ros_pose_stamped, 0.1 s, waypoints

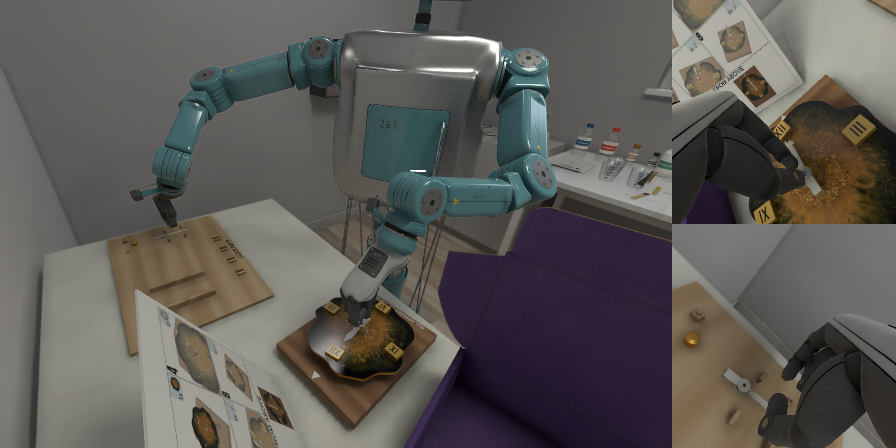R 341 -575 840, 0 0 -100, -57 -82 0, 8, tips 18 30 106, 18 64 108, 6 43 74. L 558 -14 884, -12 7 -99, -85 51 14, 0, tips 15 -38 125, 16 -56 126, 6 -43 74. Base. Camera 953 16 1288, -85 -18 -50, -24 97 5
right_pose: {position: {x: 0.3406, y: -0.5750, z: 0.8398}, orientation: {x: -0.954, y: 0.300, z: 0.001, w: 0.002}}
right_gripper: {position: 0.0082}
right_thumb: {thumb_x: 0.0176, thumb_y: 0.0303, thumb_z: 0.1060}
right_index: {index_x: 0.0180, index_y: 0.0638, index_z: 0.1077}
right_middle: {middle_x: 0.0058, middle_y: 0.0431, middle_z: 0.0738}
left_pose: {position: {x: 0.5575, y: -0.0144, z: 0.8840}, orientation: {x: 0.490, y: -0.869, z: -0.058, w: 0.034}}
left_gripper: {position: 0.0000}
left_thumb: {thumb_x: 0.0149, thumb_y: -0.0380, thumb_z: 0.1247}
left_index: {index_x: 0.0160, index_y: -0.0555, index_z: 0.1260}
left_middle: {middle_x: 0.0063, middle_y: -0.0434, middle_z: 0.0744}
base: {forward: 0.0000, left: 0.0000, turn_left: 0.000}

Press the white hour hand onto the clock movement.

right_pose: {position: {x: 0.3405, y: -0.5751, z: 0.8398}, orientation: {x: -0.955, y: 0.297, z: -0.001, w: 0.000}}
right_gripper: {position: 0.0089}
right_thumb: {thumb_x: 0.0176, thumb_y: 0.0304, thumb_z: 0.1061}
right_index: {index_x: 0.0179, index_y: 0.0639, index_z: 0.1076}
right_middle: {middle_x: 0.0062, middle_y: 0.0432, middle_z: 0.0736}
left_pose: {position: {x: 0.5583, y: -0.0137, z: 0.8720}, orientation: {x: 0.492, y: -0.868, z: -0.058, w: 0.035}}
left_gripper: {position: 0.0007}
left_thumb: {thumb_x: 0.0151, thumb_y: -0.0382, thumb_z: 0.1243}
left_index: {index_x: 0.0166, index_y: -0.0550, index_z: 0.1252}
left_middle: {middle_x: 0.0063, middle_y: -0.0435, middle_z: 0.0745}
base: {forward: 0.0000, left: 0.0004, turn_left: 0.001}
